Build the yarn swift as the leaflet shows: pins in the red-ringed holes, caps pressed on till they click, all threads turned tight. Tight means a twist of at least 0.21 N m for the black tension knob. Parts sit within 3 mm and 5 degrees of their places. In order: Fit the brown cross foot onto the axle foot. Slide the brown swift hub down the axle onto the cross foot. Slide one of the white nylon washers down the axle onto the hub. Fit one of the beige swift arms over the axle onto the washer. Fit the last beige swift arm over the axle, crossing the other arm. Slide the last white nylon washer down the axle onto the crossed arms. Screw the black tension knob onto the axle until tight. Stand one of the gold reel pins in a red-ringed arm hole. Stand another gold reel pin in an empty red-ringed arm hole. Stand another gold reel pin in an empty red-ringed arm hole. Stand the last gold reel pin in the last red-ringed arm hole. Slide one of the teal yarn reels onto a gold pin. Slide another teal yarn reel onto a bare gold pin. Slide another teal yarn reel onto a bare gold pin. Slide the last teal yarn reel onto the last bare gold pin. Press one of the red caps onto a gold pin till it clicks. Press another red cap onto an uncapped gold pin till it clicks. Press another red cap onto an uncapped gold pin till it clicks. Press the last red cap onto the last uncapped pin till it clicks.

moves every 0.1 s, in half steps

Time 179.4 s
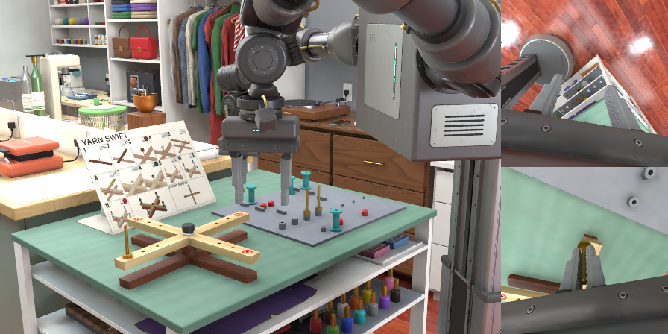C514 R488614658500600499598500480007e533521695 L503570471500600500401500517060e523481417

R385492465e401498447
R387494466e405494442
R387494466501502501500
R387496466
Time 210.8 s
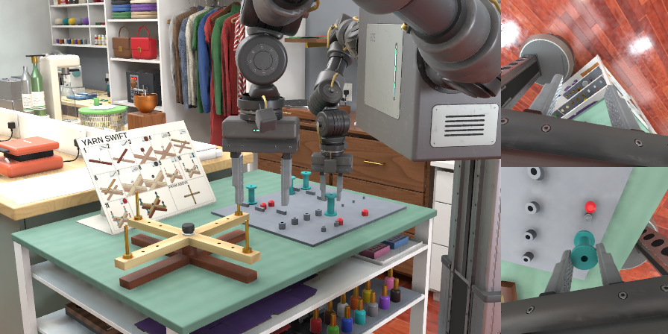C514 R554625659500600499597500475032e573513703 L503570471500600500401500517060e523481417

R415462563
R407468563501502499500
R404470557
R398470548
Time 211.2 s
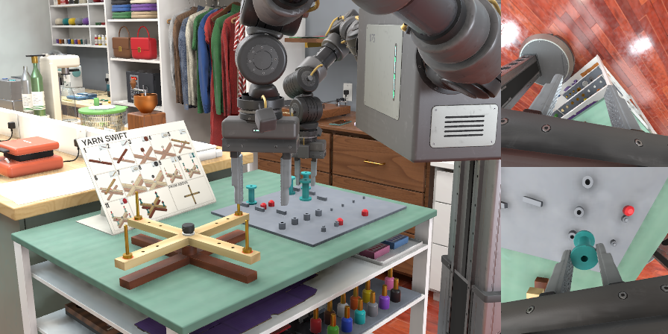C514 R536618672500600500597499474032e573511703 L503570471500600500401500517060e523481417

R394470539500502500500
R391470527
R390472517
R390474506
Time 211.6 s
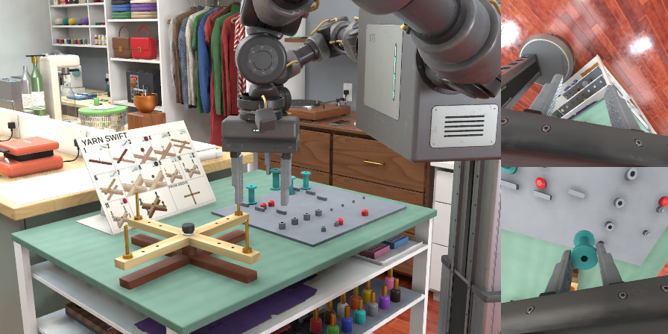C514 R517613678501600499596499473032e562516703 L503570471500600500401500517060e523481417

R388474496
R388474485501502501500e408522482
R388476476e402518473
R390478469e398512466
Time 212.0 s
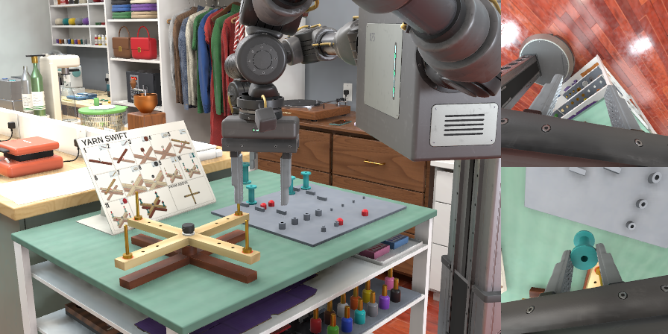C514 R491607676500600499596500473032e544521699 L503570471500600500401500517060e523480417

R395480464e398506461
R395480458e401488455
R397480451e397472448
R399480448e401464441
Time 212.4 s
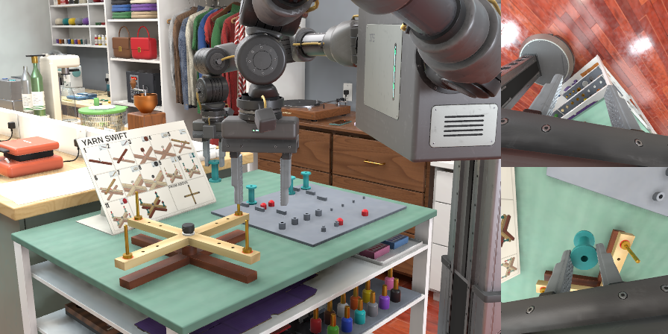C514 R470603668501600499596499473032e523519690 L503570471500600500401500517060e523481417

R399482442e405462431
R404484441500502500500e408458425
R404484441e411456414
R402484440e416464408
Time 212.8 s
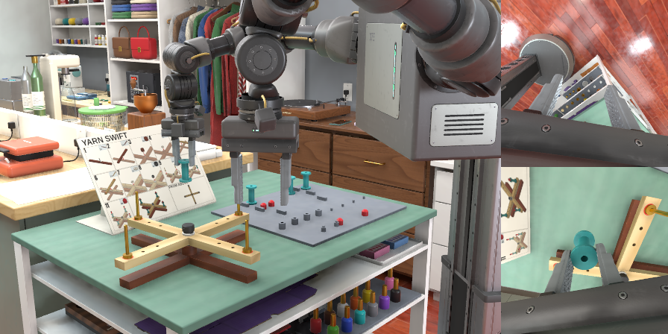C514 R450600656501600499596499472032e504511675 L503570471500600500401500517060e523480417

R404486438501500501500e420484401
R406488438e426498396
R411494442e432504387
R419498448e440516387
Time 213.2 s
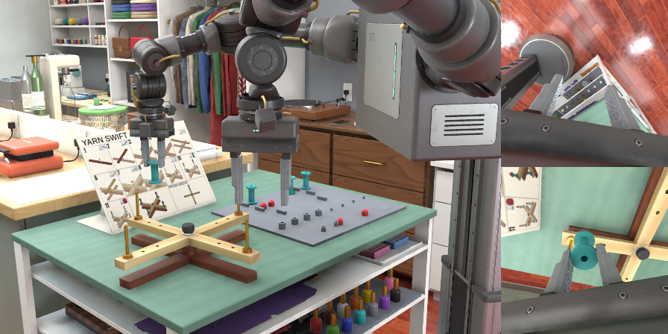C514 R433598645501600499596499472032e488509653 L503570471500600500401500517060e523481417

R435502458e453522397
R455508469
R470510482501502501500
R483510492
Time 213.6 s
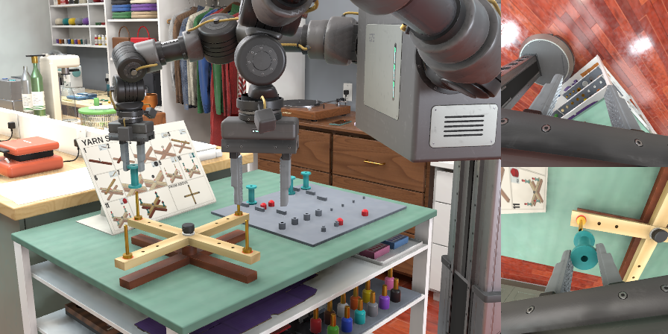C514 R421599637501600500596499471032e481514635 L503570471500600500401500517060e523481417

R493508499
hold
R501502501
hold
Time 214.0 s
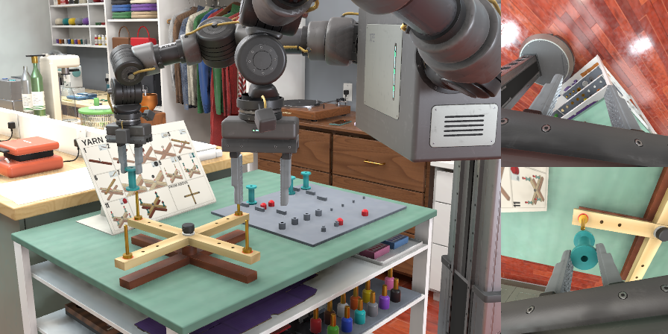C514 R420600637500600500596500471032e480515633 L503570471500600500401500517060e523481417

hold
R504502510
R507504518
R507508521
R507510518
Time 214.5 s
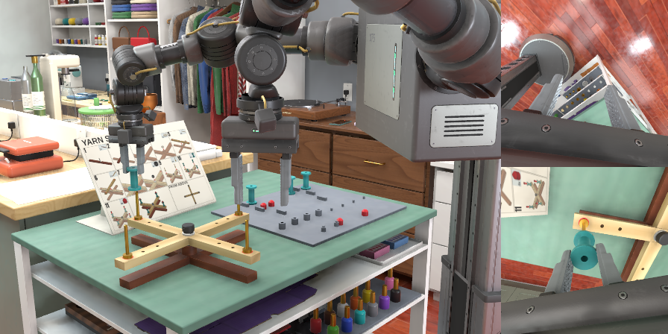C514 R420600639500600500596500471032e481515635 L503570471500600500401500517060e523481417

R504512510
R503512503
R500512497
R499508499
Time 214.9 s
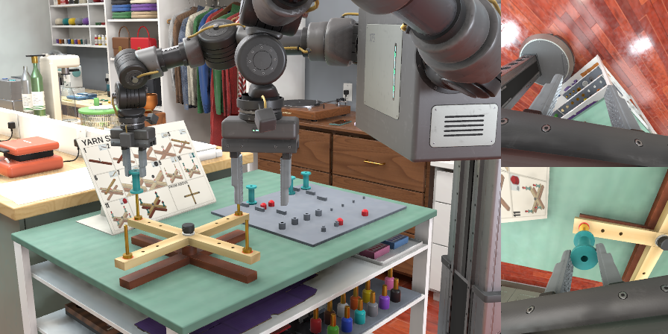C514 R421603641500600500596500471032e481517636 L503570471500600500401500517060e523481417

R500504500
R501502501
hold
hold
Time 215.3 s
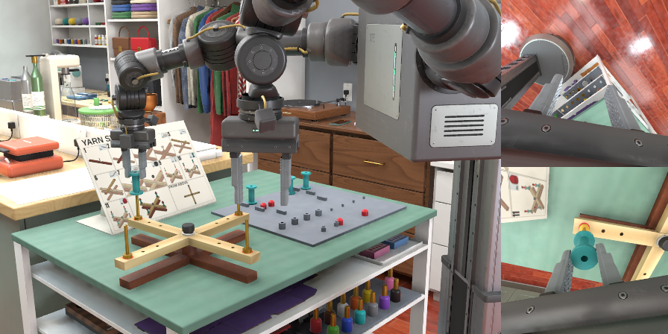C514 R421604641500600500596500471032e481517636 L503570471500600500401500517060e523481417

hold
R500510500
R500524500
R500544500
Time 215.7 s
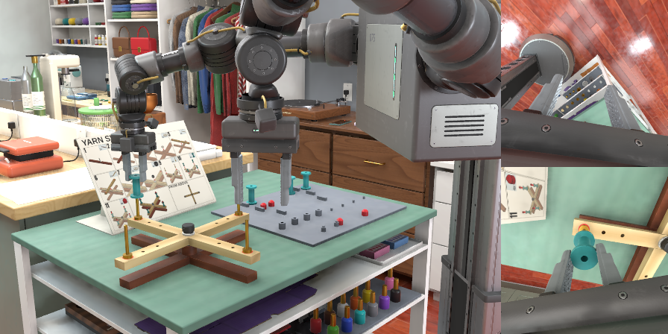C514 R421607641500600500596500471032e481519635 L503570471500600500401500517060e523481417

R500556500
R500558500499500501500
R500550500
R500536500
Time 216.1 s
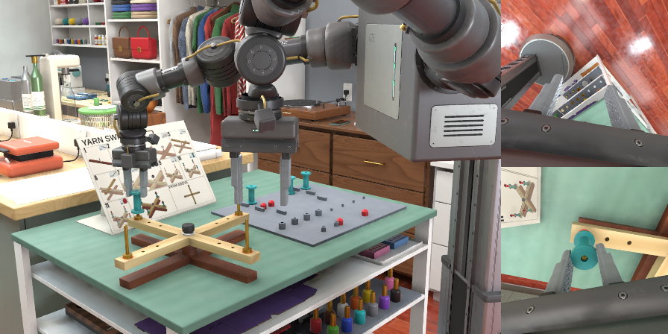C514 R421618641500600499596500471032e481527633 L503570471500600500401500517060e523481417

R500524500
R500512500
hold
hold
R500500500500500500519
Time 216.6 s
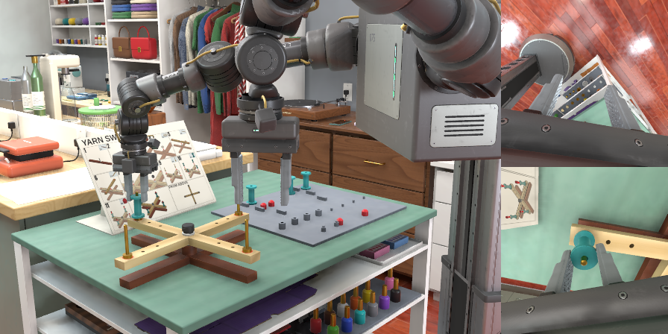C514 R421620641500600500596500471032e481530631 L503570471500600500401500517060e523481417

hold
hold
hold
hold
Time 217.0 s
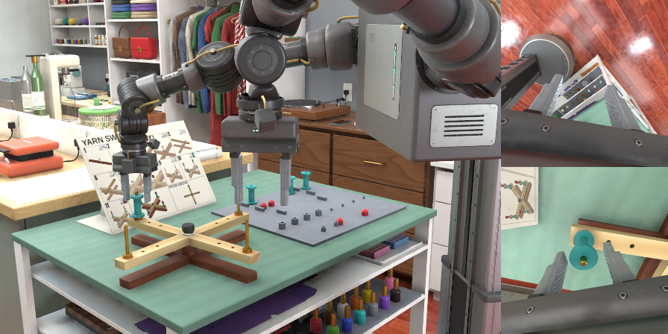C514 R421621641500600500596500471051e481530631 L503570471500600500401500517060e523481417

hold
R500498500
R500488500
R501476501
R511466514
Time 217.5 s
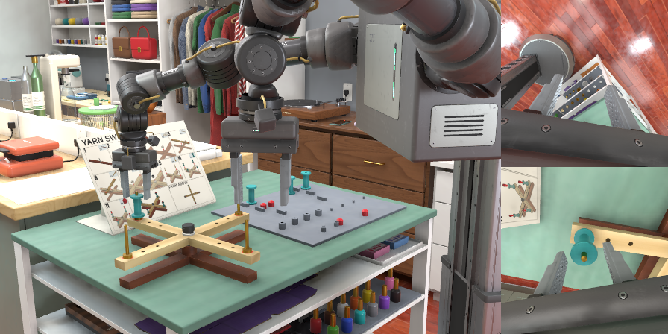C514 R421618641500600500596500471051e481528632 L503570471500600500401500517060e523481417

R528466528
R548472551
R567484569
R577494582
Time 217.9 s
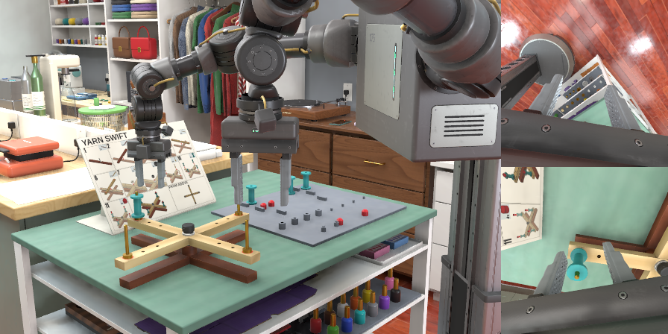C514 R432613652500600500596500471051e487521652 L503570471500600500401500517060e523481417

R580500585
R581506583e567486597
R579510582
R579512582499502499500
